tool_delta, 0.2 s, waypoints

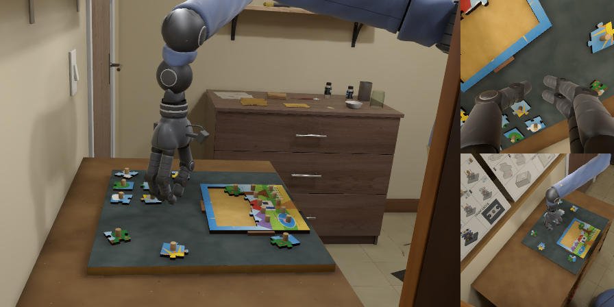R -104 429 1045, 1 100 0, -50 1 -87, 22, tips 0 -23 177, 15 22 178, -15 21 178. Base. Camera 510, 2 30 95, 100 -7 0

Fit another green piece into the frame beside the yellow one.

R487563500499500547501t500500500i500500500m500500500 B500500500
